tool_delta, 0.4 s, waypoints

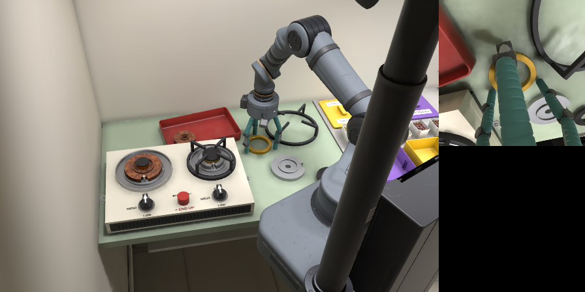R 146 973 1093, 0 100 0, 76 0 65, 101. Base. Camera 987, 1 67 74, 100 -1 0

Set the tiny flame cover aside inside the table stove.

R504486430500501500460 B500500500
